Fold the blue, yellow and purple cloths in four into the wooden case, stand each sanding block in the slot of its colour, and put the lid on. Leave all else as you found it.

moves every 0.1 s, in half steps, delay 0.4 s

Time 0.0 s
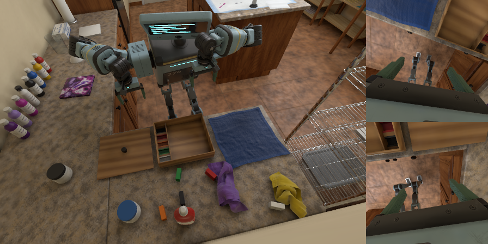C555 R422673410500600499405500469110e360620455 L517657421500600499405499469110e578622463

hold
B501501500
B503505499
B507510497
B511515496
B514519495
B517523494
B519526493
B521529492
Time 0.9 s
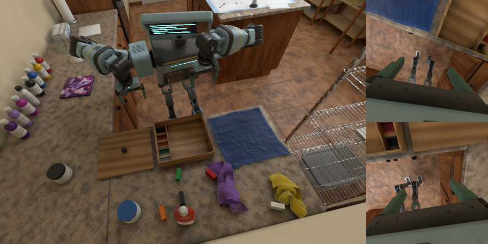C555 R424673410501600499405500469110e362620455 L519657420500600499405500469110e580622462

B523532491
B525534490
B526535490
B526536490
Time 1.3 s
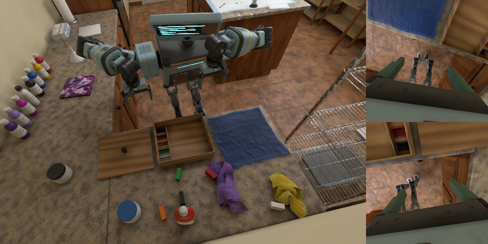C555 R435673407500600499404500471110e376620453 L530657414500600499404500471110e594622454

B526536490
B526536491
B525534491
B524532491
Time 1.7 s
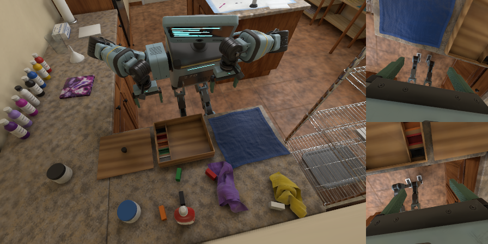C555 R448673402500600499404500474110e388620450 L543657408500600499404499474110e606622447

B522530491
B520527493
B517524494
B514520494
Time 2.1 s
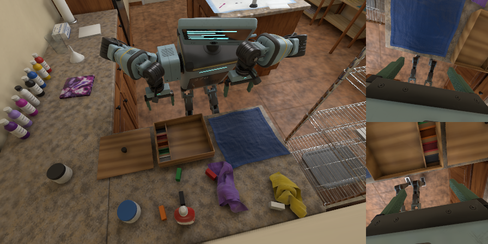C555 R465673396500600499403500477110e408620446 L560657398500600499403499477110e626622435

B511516495
B508512497
B505507499
hold
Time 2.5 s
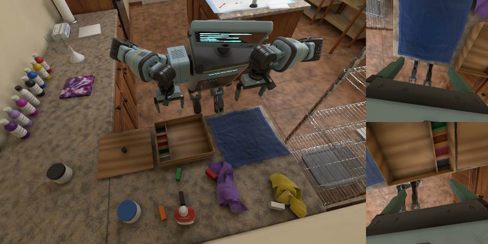C555 R475673392500600499402500479110e417620444 L570657393499600500402499479110e635622429

hold
hold
hold
hold
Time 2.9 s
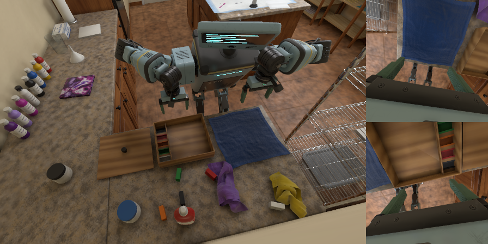C555 R480673391500600499402500480110e423620442 L575657390499600500402499480110e641622425

hold
hold
hold
B498497500
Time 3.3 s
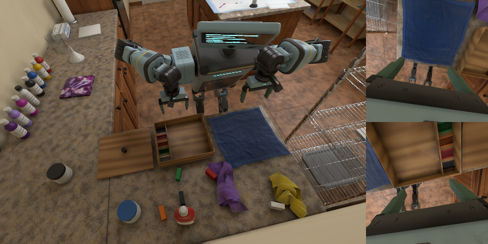C555 R480673391500600499402500480110e423620442 L575657390500600499402499480110e641622425

B495490500
B492482500
B488475500
B486471500
B486471500
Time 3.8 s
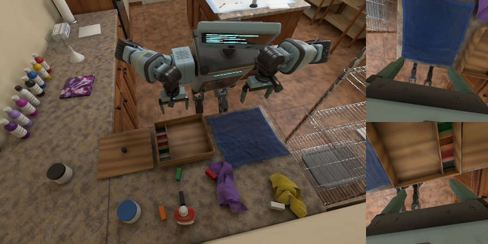C555 R479673391500600499402500480110e422620442 L575657390499600500402499480110e640622426

B487474500
B489479500
B493486501
hold
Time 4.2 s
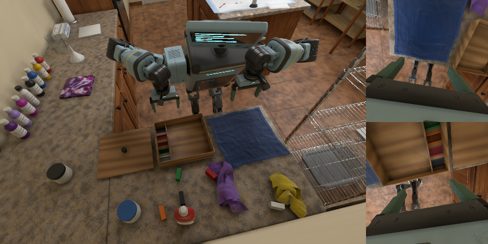C555 R466673394500600499402500480110e411620445 L562657393500600499402499480110e629622428

hold
hold
hold
hold
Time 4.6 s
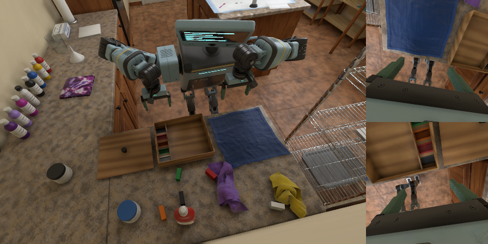C555 R457673397501600499402500480110e401620448 L553657396500600499402500480110e619622431

hold
hold
hold
L507502498500506500460
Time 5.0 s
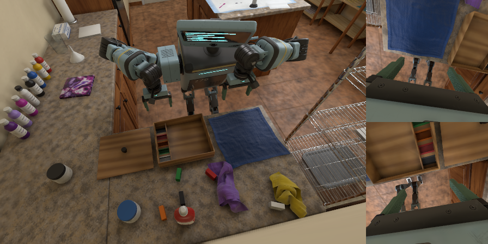C555 R459673396500600499402500480110e401620448 L554657395500600499402499480110e619622431

L515506496500514500460
L526510492500524500460
L534512491500530500460
L537514490500530500500
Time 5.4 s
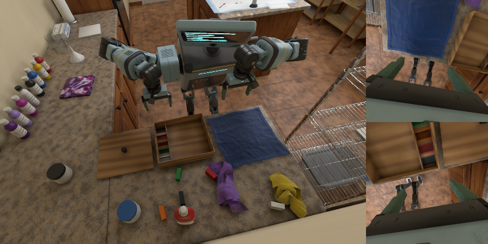C555 R458673396500600499402500480110e401620448 L554657395500600499402499480110e619622431

L536514489500530500500
L536514489500532500500
L536514489500532500500
L536514489500532500500e522512507
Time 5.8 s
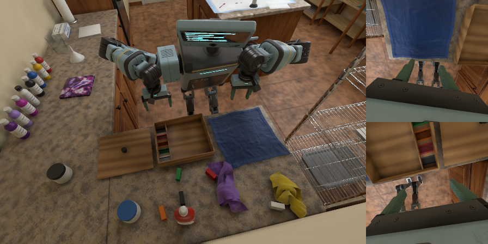C555 R458673396500600499402500480110e401620448 L560659394500600500400500499054e623625431

L536514489500530500500e522514507
L536512489500530500500e522518504
L536514489500532500500
L536514489500532500500
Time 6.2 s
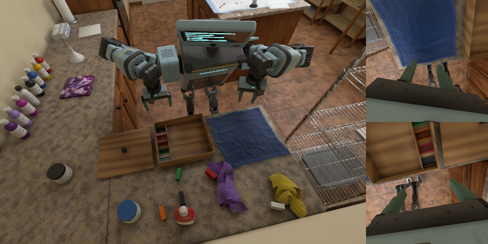C555 R458673396500600499402500480110e401620448 L568663391499600500403499523050e629630431

L534514491500530500500e519506511
L536514489500530500500e521498518
L536512489500532500500e518502513
L536514489500532500500
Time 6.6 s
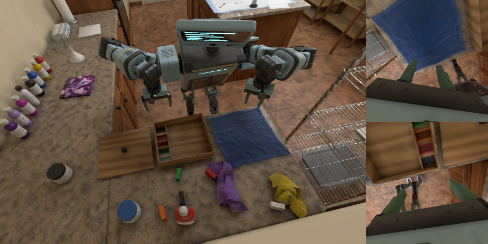C555 R458673396500600499402500480110e401620448 L577666389499600500413499549050e636635433

L536516489500530500500
L536514489500530500500
L534512491498530499500
L534514491498532499500
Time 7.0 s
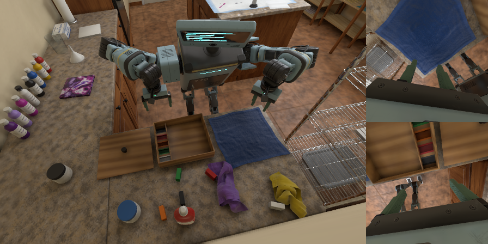C555 R458673396500600499402500480110e401620448 L584669387499600500425499566050e639635435

L536514489500532500500e516502515
L536514489500532500500e513490517
L536512489500530500500
L536514489501530498500
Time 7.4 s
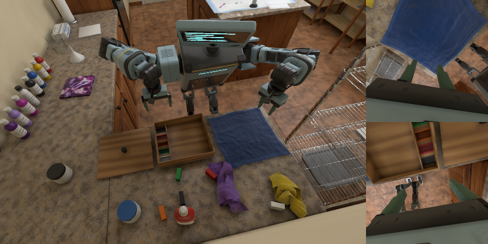C555 R458673396500600499402500480110e401620448 L592672384500600500443500582050e643639437

L536514489500530500500
L529510491500524500500
L519506494498518499500
L510504497
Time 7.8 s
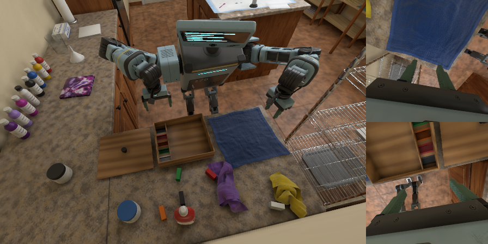C555 R458673396500600499402500480110e401620448 L600675382500600500464500593050e646640439

L503502500500502500500
hold
hold
hold
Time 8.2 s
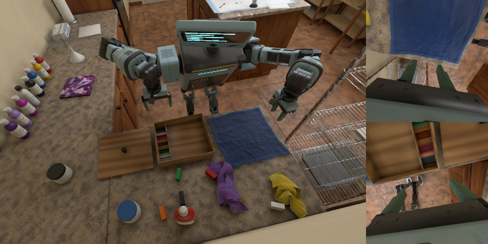C555 R458673396500600499402500480110e401620448 L606677380500600500480500598050e648643440

hold
R496498499500500497500
R493498500498500496500
R491496498498500493500e487512510
R491496498496498492500e485514514
R488496499496498492500e482522514
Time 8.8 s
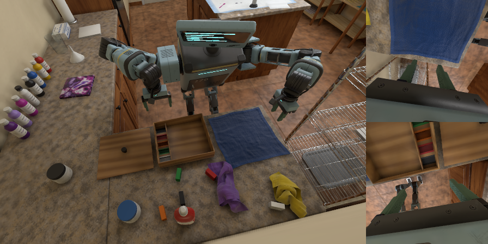C555 R458673396501600499402501480110e401621448 L606677380500600500480500598050e648643440

R487496498496498489500e479528515
R487496498495496486500e478532516
R487496498495496486500e476538515
R490496497494494485500e476544512
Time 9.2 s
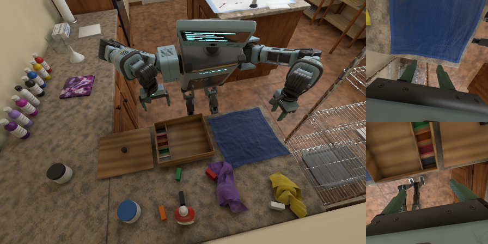C555 R456672396506600497402505479110e398623450 L606677380500600500480500598050e648643441

R491496496493492482500e477546511
R494498495493490482500e477552508
R496500495491490481500e480560500
R502502494491488481500e482562497
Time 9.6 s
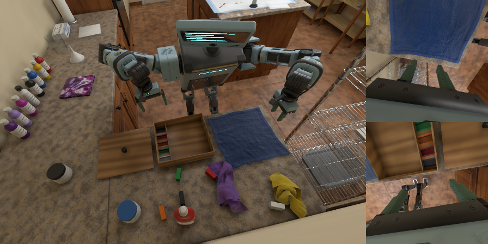C555 R453672395516598494404514476110e393631453 L606677380500600500480500598050e648643440

R506502492491484478500e487562490
R511502488491482478500
R519500484490480480500
R526502482490478480500e502566464
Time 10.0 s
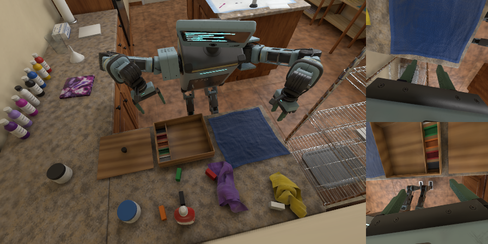C555 R453671394531594489409526467110e388643455 L606677380500600500480500598050e648643441

R533502479488474479500e509570454 Le499500502
R539502474490472480500e516566442
R549500471489470482500e525556436
R557500470489468484500e531548431
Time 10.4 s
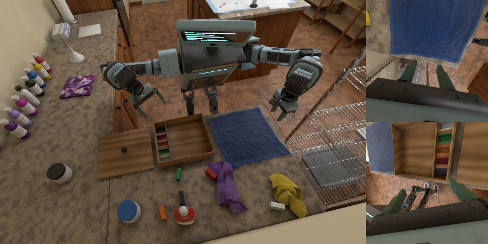C555 R456671391547587488420537452110e386657451 L606677380500600500480500598050e648643441

R565498469491468486500e540538425
R574494470488466489500e551528418
R582492473487464490500e554512420
R588492478488462496500e563504418
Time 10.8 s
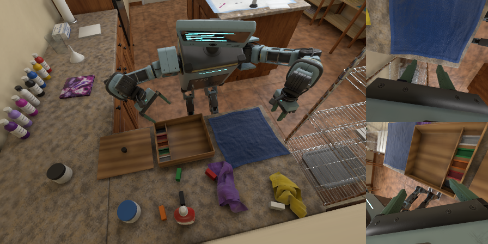C555 R465671386562579494440542432110e390671439 L606677380500600500480500598050e648642441

R593490482487462500500e571490418
R599492484486462502500e573478425
R600496487487464508500e581468428
R598498488486466512500e586460434
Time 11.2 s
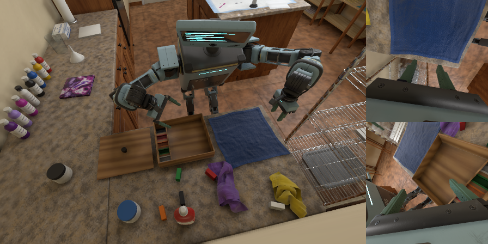C555 R485670379567574507467538414110e404678416 L606677380500600500480500598050e648643441

R593506489486468515500e582456446
R584512487490474517500e579454457
R577516487490478520500e575450466
R567518487489480522500e575448473
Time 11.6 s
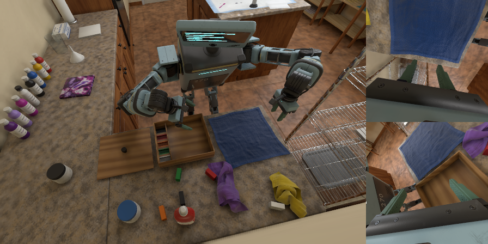C555 R504668376560578517489529405110e417673404 L606677380500600500480500598050e648643441

R560518487486482522500e571448481
R551518485486486522500e568452486
R541520485488488523500e562456494
R535518483486490522500e561458495
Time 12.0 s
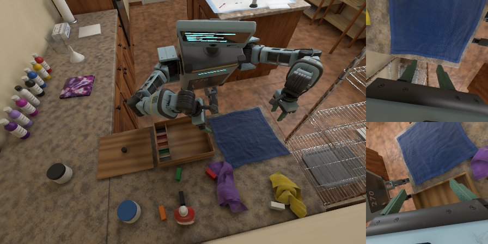C555 R523671373544587521505521402110e435663393 L606678380500600500480500598050e648643441

R529510484485492521500e554456500
R524506485486492519500e546460505
R517506483489494519500e542468507
R514504485488494516500e538472506
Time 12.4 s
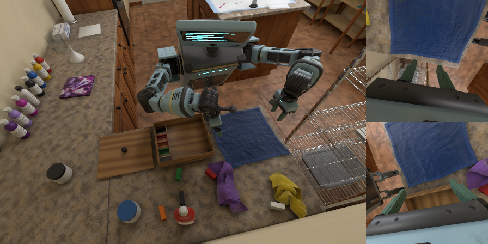C555 R533676370525595516513513402110e451652390 L606678380500600500480500598050e648643441

R510502487489496514500e532474507
R507500488492498511500e528478506
R506498489493498510500e520484507
R505500494494498508500e516490505
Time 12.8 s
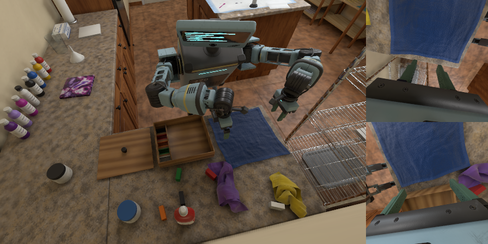C555 R539677366509599506518505402110e464642391 L606677380500600500480500598050e648643441

R502498497e508492503
R501500498
hold
hold
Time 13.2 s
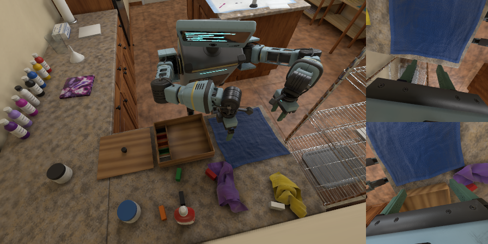C555 R540677364501600501519501402110e468639392 L606677380500600500480500598050e648643441

hold
R500514500499500502460 L500514500
R500534500499500502460 L500532500
R502554501500500500460 L502552501
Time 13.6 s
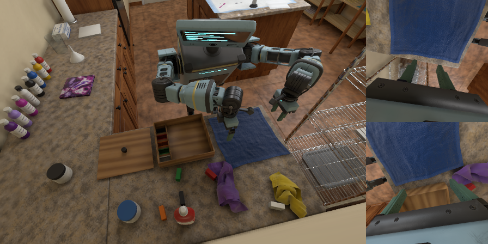C555 R540677364500600501519501402110e469638392 L606677380500600500480500598050e648642441

R500566503500500500460 L502566501
R500572503500500500470 L500572503
R500572503e490528493 L500572503e509528502
R500570503 L502570501500502500500e509522504
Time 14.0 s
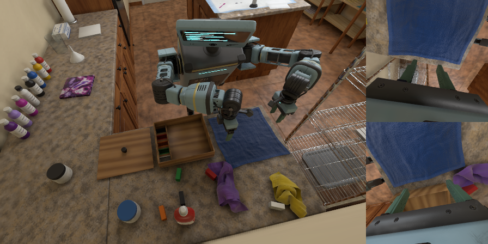C555 R540682364500600500519500402087e469640392 L606682380500600500480500598050e649644441

R500568503 L502568501
R502556501 L502556501
R502542501 L502540501
R500520500498500499500 L500518500
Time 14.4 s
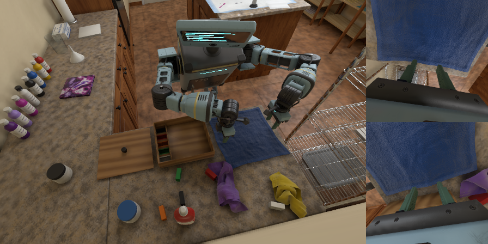C555 R540698364500600500519500402050e467647389 L606698381500600500480500598050e652651441

L499506502
hold
hold
hold
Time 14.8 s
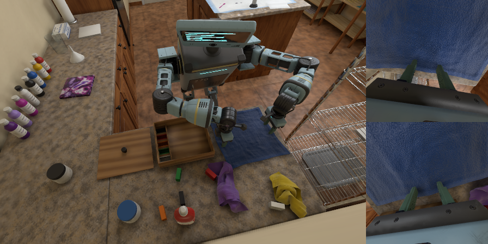C555 R541709365500600500519500402050e467653388 L606709381500600500481500598050e653656441

R500502500 L500502500
R500504500 L500504500
R500506500 L500506500
R500506500 L500506500
R500506500 L500506500
R500506500 L500504500
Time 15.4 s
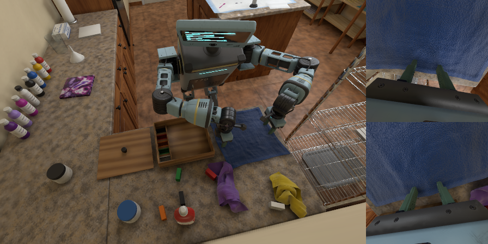C555 R540709365500600500519499402050e466653388 L606709381500600500481500598050e653657441

R500506500 L500506500
R500506500 L500506500
L501506498
L501506498
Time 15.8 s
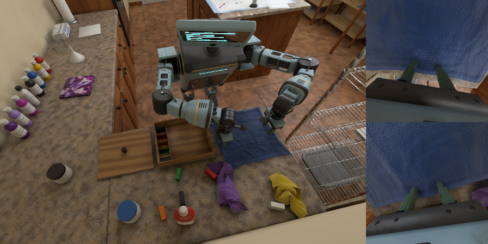C555 R541710365500600499519499402050e466654388 L606711381500600500481500598050e653657441

L500506500
R500506500
hold
hold
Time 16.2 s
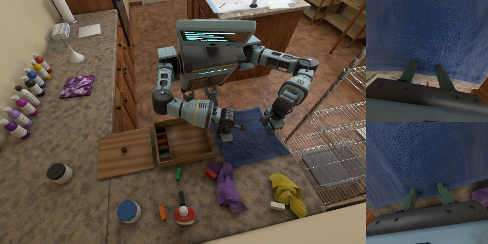C555 R540711365500600499519499402050e466654388 L606711381500600500481500598050e653658441

hold
R500506500502500501497 L500506500502500501497
hold
R500506500500500500497
L501506498500500500497
R500506500500500500497
L500506500500500500497
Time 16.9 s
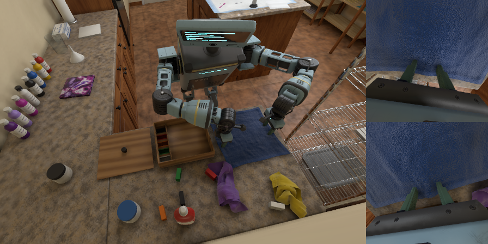C555 R540711365500600500519500402047e466654388 L606712381500600500481500598047e653658441

R500506500502500501497
L500506500500500500497
R500506500500500500497
L500506500502500501497
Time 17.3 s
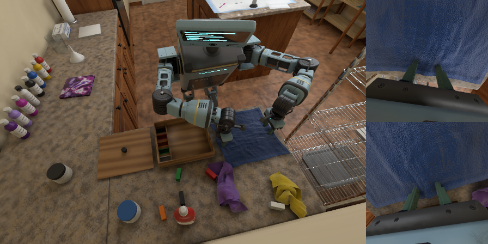C555 R540711365500600499519499402042e466654388 L606712381500600500481500598042e653658441

R500506500500500500497
L501506498501500498497
R500506500502500501497
L500506500500500500497
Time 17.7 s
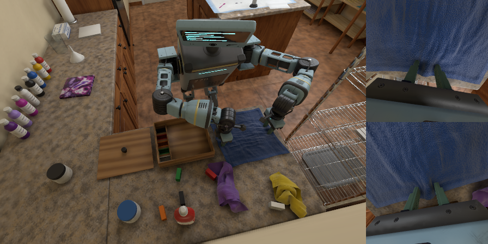C555 R540711365500600499519499402036e466654388 L606712381500600500481500598036e653658442

R501506498500498500497
L500508500500500500497
R500506500500500500497
L500506500502500501497
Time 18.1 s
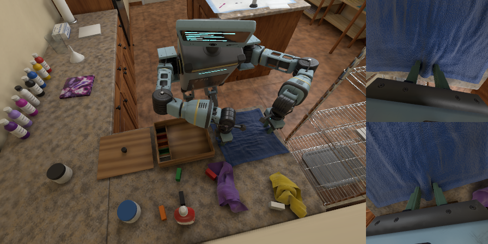C555 R540711365500600500519500402031e466654388 L606712381500600500481500598031e653658441

R498506499502500501497
L501506498500500500497
R500506500500500500497
L500506500501500498497
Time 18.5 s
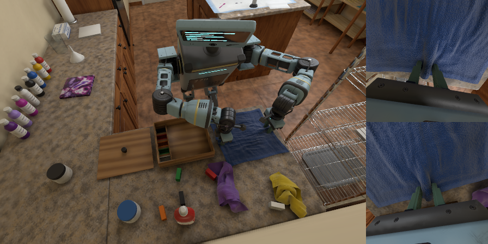C555 R541711365500600499520499402025e466654388 L606712381500600500481500598025e653658441

R500506500500500500497
L500506500500500500497
R500506497502500501497
L500508500502500501497
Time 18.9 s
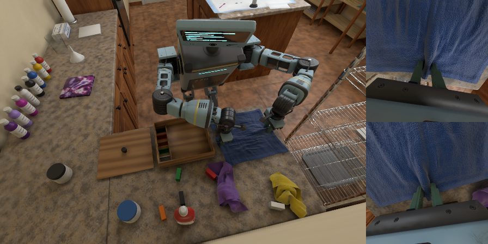C555 R541711365500600499520499402019e466654388 L606712381500600500481500598020e653658441

R500506500500500500497
L501506498500500500497
R500506500500500500497
L500506500500500500497
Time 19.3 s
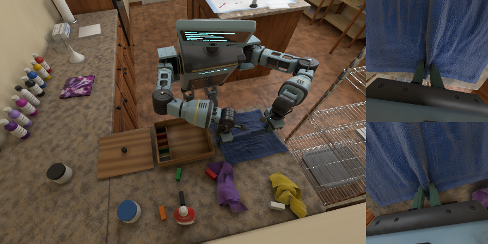C555 R541711365500600500520500402014e466654388 L606712381500600500481501598014e653658441

hold
L500506500502500501497
hold
hold
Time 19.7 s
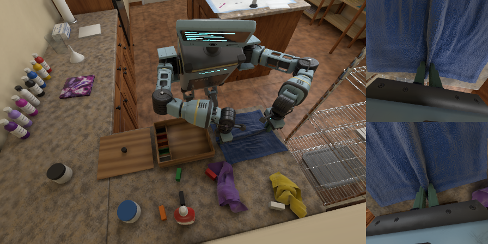C555 R541711365500600499520499402008e466654388 L606712381500600499481501598008e653658441

L500508500501500498500
hold
L501506498500500500508
hold
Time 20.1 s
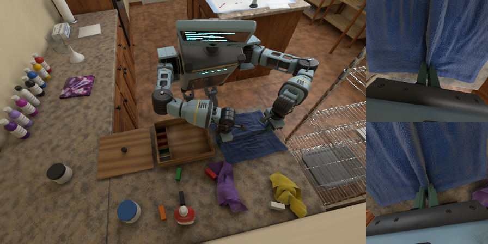C555 R541711365500600499520499402008e466654388 L606712381500600500481500598005e653658441

hold
hold
hold
hold
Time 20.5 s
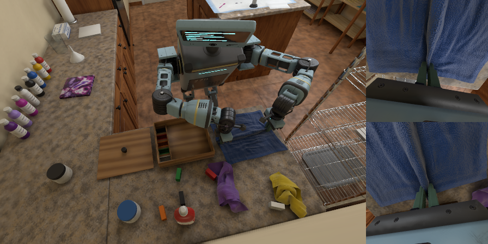C555 R541711365501600499520499402008e466654388 L606712381500600500481500598005e653658441

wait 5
L500508500
hold
hold
R500496500502500501497 L500498500502500501504
R500484500 L501486498
R500470500 L501470498
R500458500 L500458500501500498500
R500452500500500500497 L500452500
R500452500500500500504 L501452498
R502454501500500500504 L501454498
